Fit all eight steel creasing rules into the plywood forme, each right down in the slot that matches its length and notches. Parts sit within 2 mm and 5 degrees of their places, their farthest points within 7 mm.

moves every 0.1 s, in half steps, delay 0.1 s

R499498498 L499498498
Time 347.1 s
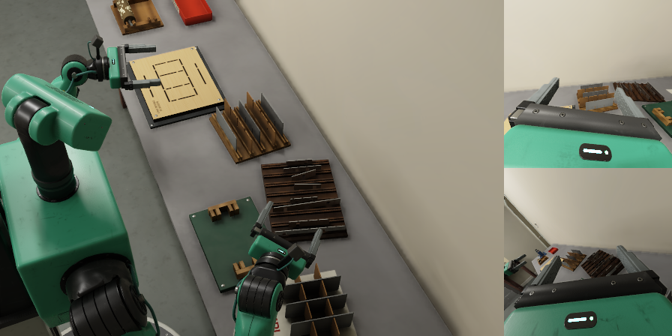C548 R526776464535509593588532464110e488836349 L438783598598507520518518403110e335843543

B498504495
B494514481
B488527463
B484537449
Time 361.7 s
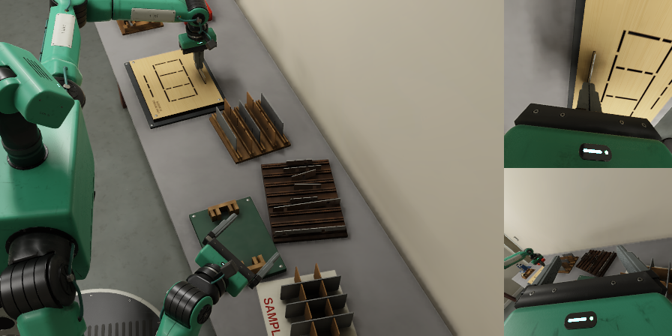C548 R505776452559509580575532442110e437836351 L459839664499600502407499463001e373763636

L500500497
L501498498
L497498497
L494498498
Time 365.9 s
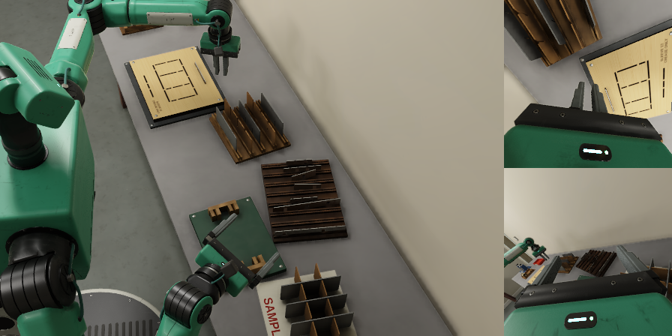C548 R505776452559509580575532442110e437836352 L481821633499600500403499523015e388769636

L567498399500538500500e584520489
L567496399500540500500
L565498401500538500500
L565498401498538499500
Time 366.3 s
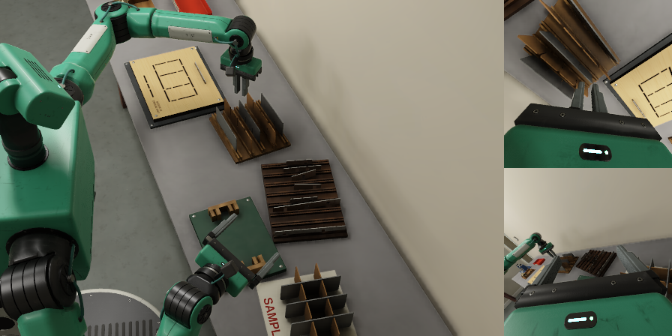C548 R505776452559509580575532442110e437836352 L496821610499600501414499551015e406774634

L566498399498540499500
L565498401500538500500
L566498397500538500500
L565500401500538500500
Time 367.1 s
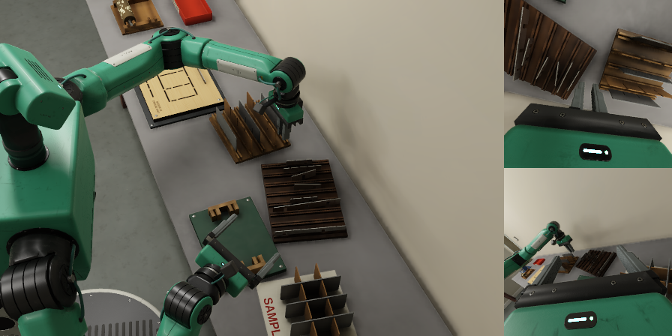C548 R505776452559509580575532442110e437836352 L526821566499600500456499590015e447781613

L563504404500538500500
L558512410500536497500
L537536445500530497500
L516558477500526500500
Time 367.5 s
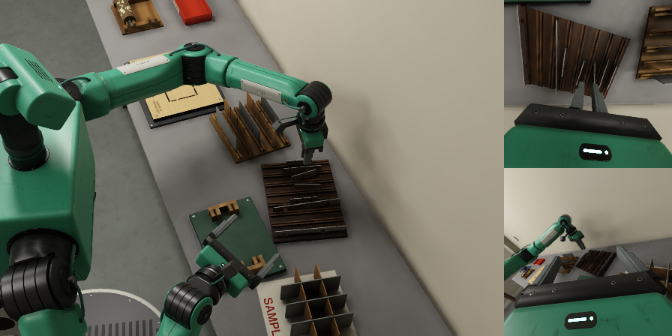C548 R505776452559509580574532442110e437836352 L541823545499600501485499599015e464781596

L500552497500516500500
L497532503500506497500
L497514503
L497504500
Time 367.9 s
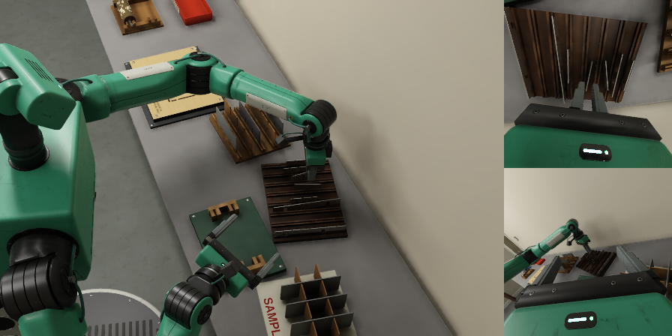C548 R505776452559509580575532442110e437836351 L543833542500600501498499600015e465785593

L497498500500500500500
L497498500
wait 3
L497500503
hold
hold
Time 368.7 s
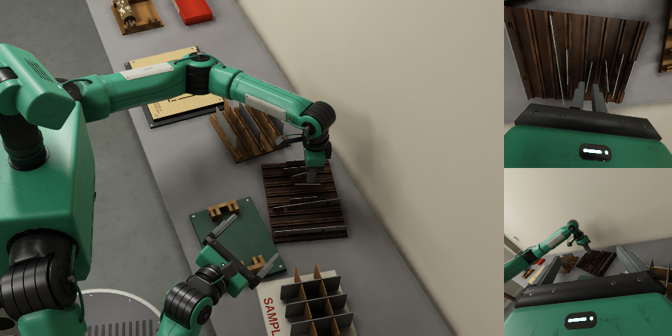C548 R505776452559509580575532442110e437836351 L543834542500600501498499600015e465785594

hold
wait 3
L497514500
L496532499
L496532499
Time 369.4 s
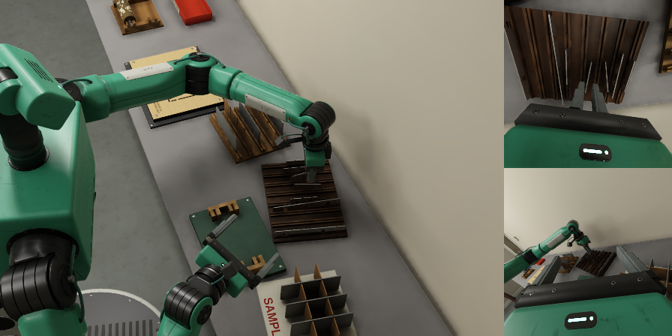C548 R505776452559509580575532442110e437836351 L543835542500600501498499600015e465786594

L498522499
L499518502
L499516502
L497508500
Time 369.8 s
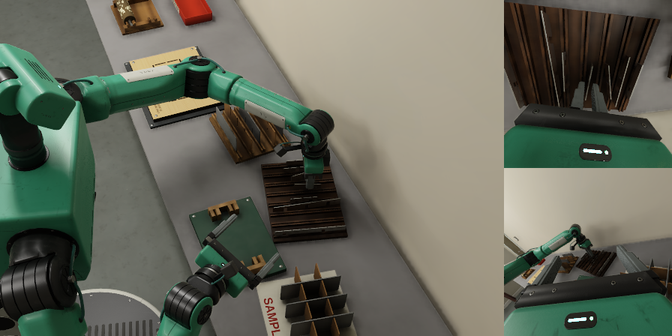C548 R505776452559509580575532442110e437836351 L542841542500600501498499600015e464788593

hold
hold
L499498502500500500485
hold
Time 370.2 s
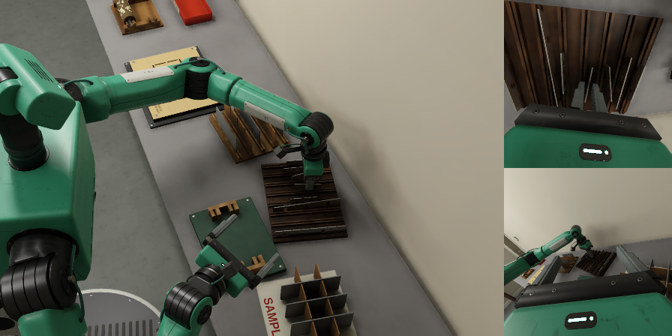C548 R505776452559509580575532442110e437836351 L542843542500600501498499600015e464789593

L498498499
hold
hold
hold
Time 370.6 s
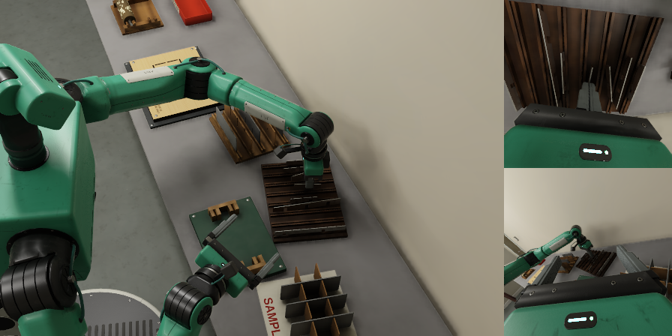C548 R505776452559509580575532442110e437836351 L542843542500600501498499600001e464789593

L497474500
L497448500498498499500
L499430502498482499500
L496426502500464500500
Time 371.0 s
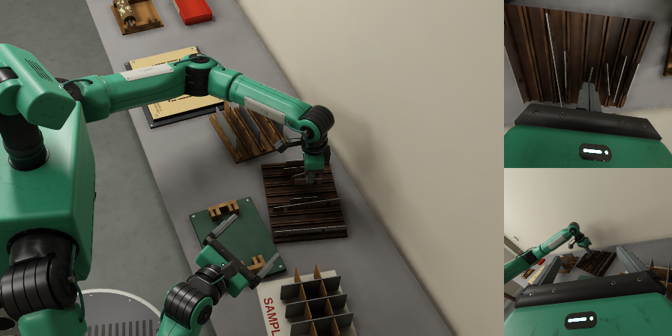C548 R505776452559509580575532442110e437836351 L542836542500600500496500600001e464787594

L495420503500454500500
L488420508500450500500
L470434527500448500500
L452454543500448500500
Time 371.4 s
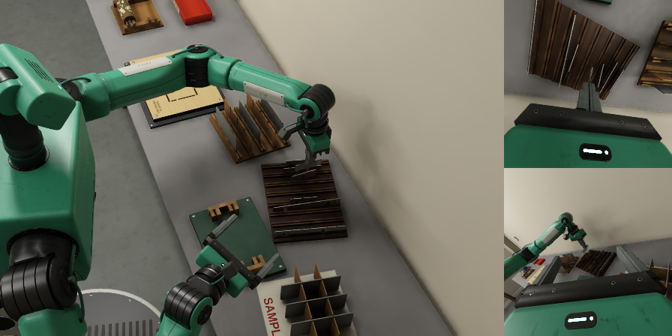C548 R505776452559509580575533442110e437836351 L539818545500600501456500590001e463779597

L443476554500448500500
L438492558499450502500e448486558
L436498559499448502500e442486559
L436498556500448500500
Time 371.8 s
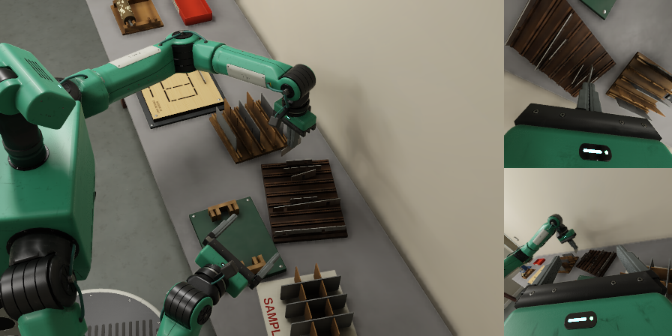C548 R505776452559509580575532442110e437836351 L528814556500600500428500570001e455777607

L436500556500448500500
L436498559500448500500
L438498558499450502500
L436498556499448502500
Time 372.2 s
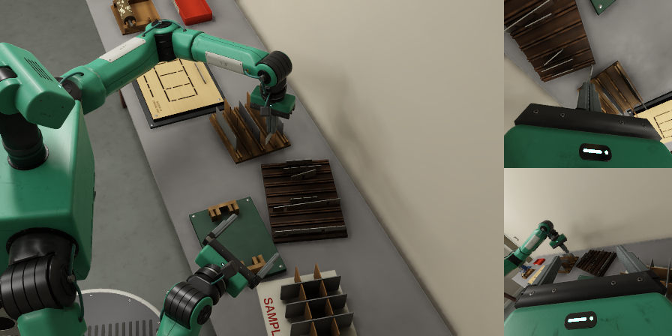C548 R505776452559509580575532442110e437836351 L513815570500600500405500532001e436777622

L436498556502448501500
L438498558502448501500
L438498558500448500500
L436498556500448500500
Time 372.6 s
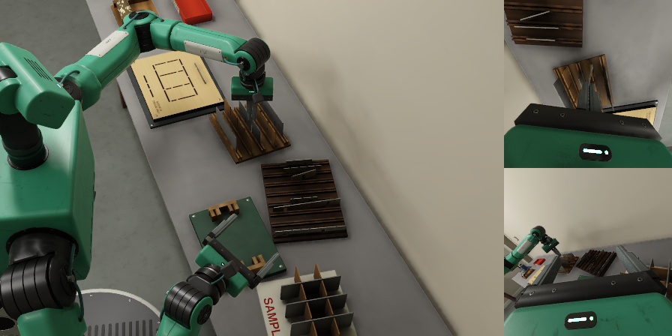C548 R505776452559509580575532442110e437836351 L501815582500600500400500497001e424776628

L436498556500448500500
L438498558500448500500
L437498555500450500500
L436498556500448500500
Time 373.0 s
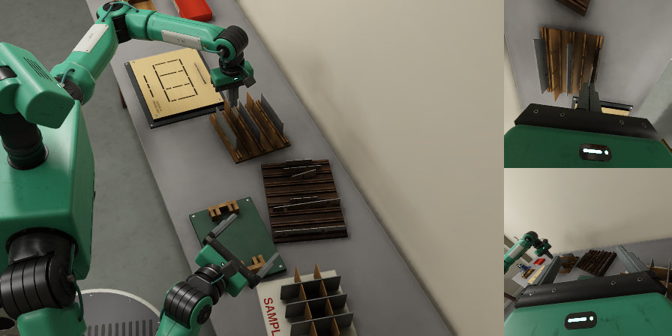C548 R505776452559509580575532442110e437836351 L487815595500600500409500458001e406773634

L437498555500448500500
L438496558502448501500
L438496558502448501500
L436498556500450500500
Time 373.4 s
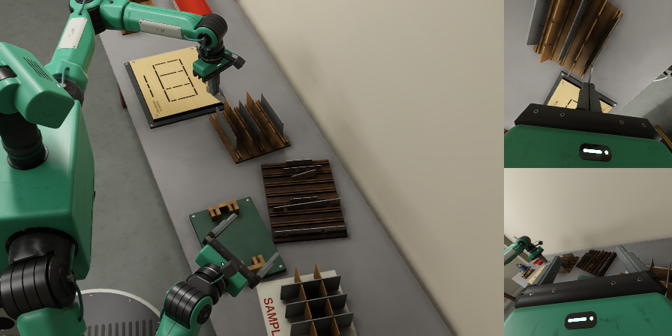C548 R505776452559509580575532442110e437836351 L473815607500600501433501426001e387768636

L436498556500450500500
L436498556500448500500
L437498555500448500500
L440500554500450500500
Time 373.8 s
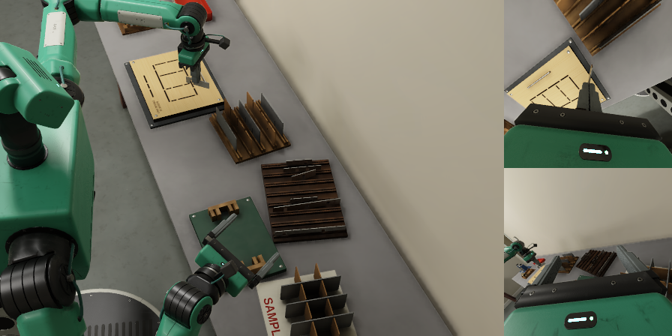C548 R505776452559509580575532442110e437836351 L460815620500600500467500406001e369760635

L443516551502448501500
L450536542502448501500
L469556526500450500500
L486570511500452500500e500500500
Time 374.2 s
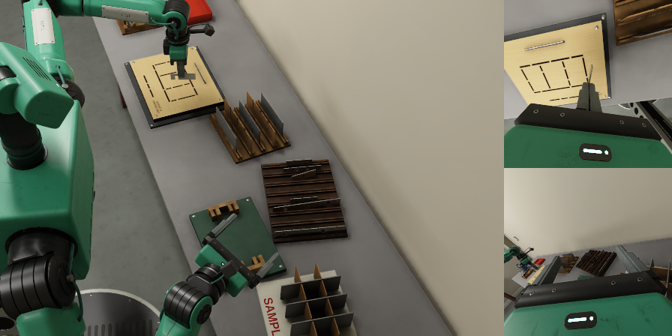C548 R505776452559509580575532442110e437836352 L448821631499600500507500400001e357754632

L496564502500460500500e507508504
L498552499501468498500e507508504
L498534499503480500500
L500520497500492500500
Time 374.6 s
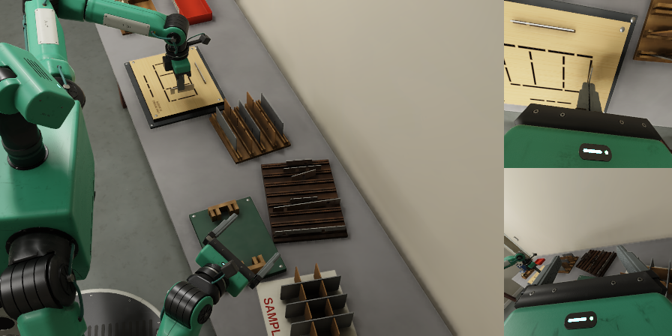C548 R505776452559510580575532442110e437836352 L447835632499600500535501406001e357755632

L500510497500498500500
L498502499
hold
hold
hold
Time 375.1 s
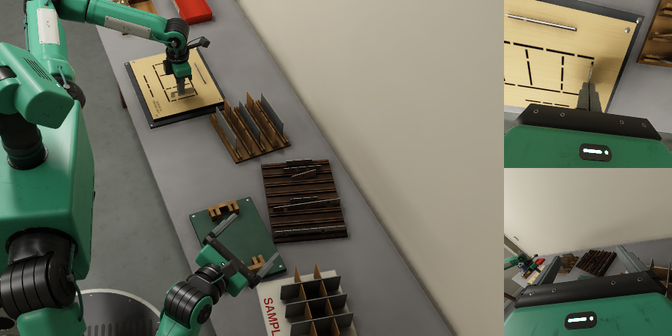C548 R505776452559509580575532442110e437836352 L447837632499600500537501407001e358755632

hold
L500496497
L501496496
hold
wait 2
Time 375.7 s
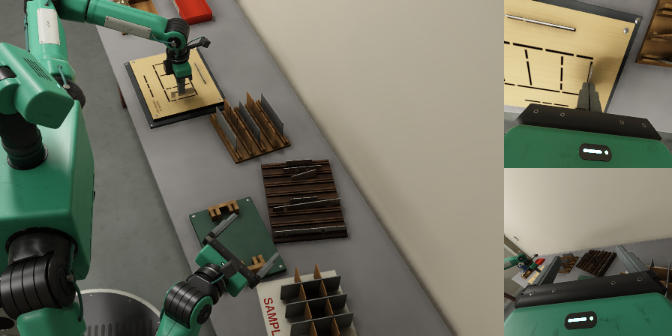C548 R505776452559509580575532442110e437836352 L448837632499600500536501407001e358755632

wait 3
L498504499498500499500
L498510499
L498510499
L498508499
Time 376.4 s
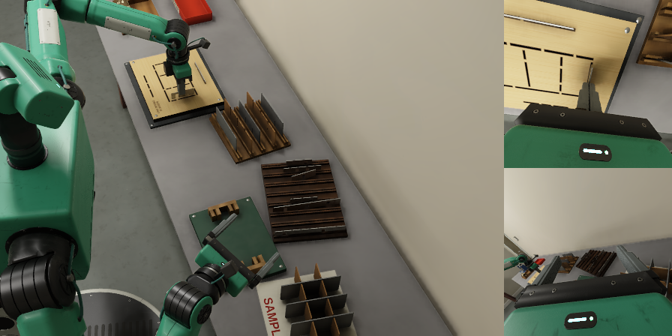C548 R505776452559509580575532442110e437836352 L448839632500600500536500407001e359755632

L498506499
hold
L497500497
L497500500
L497500497
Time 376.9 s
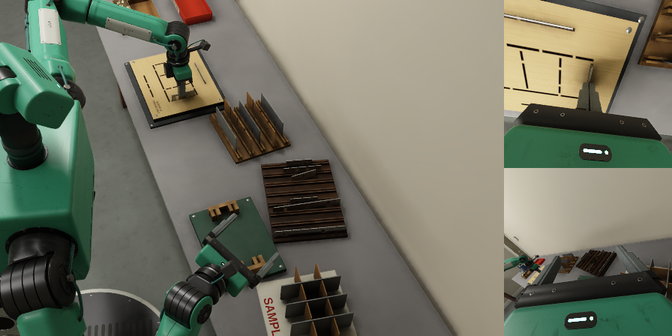C548 R505776452559509580575532442110e437836352 L448840632500600500536500407001e359755632

L499500494
hold
L498502499
L497506500
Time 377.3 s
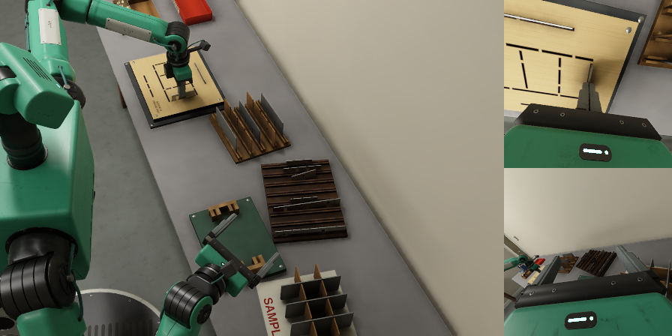C548 R505776452559509580575532442110e437836352 L448840632500600500537500407001e359755632

L498510499
L497510497
L497508497500500500500
hold
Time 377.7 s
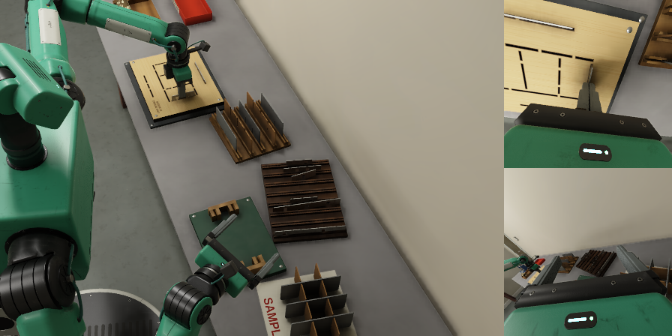C548 R505776452559509580575532442110e437836352 L448841632500600500537500407001e359755632

hold
L498516499
L498524499
L498528499
L498534499
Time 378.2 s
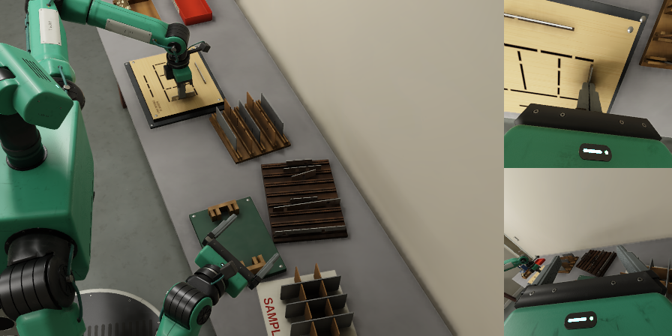C548 R505776452559509580575532442110e437836352 L448842632500600500537500407001e360755633

L498538499498500499500
L498542499
L498536499
L498532499
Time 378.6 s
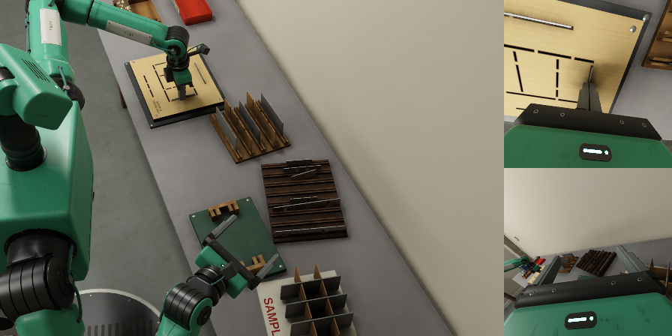C548 R505776451559509580575533442110e437836352 L448844632501600500537500407001e360756633

L498516499
L498502499
L498498499
hold
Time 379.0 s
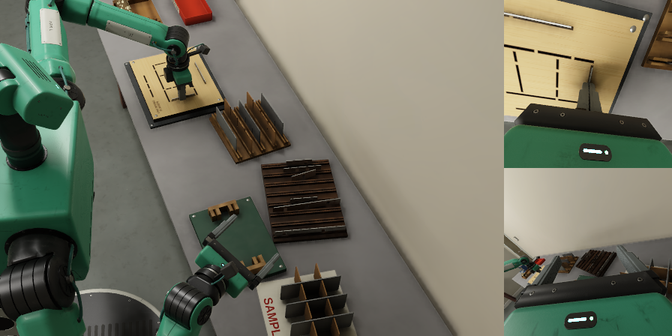C548 R505776452559509580575532442110e437836352 L448844632501600500537500407001e360756633

hold
L498498499
L498498499500500500512
hold
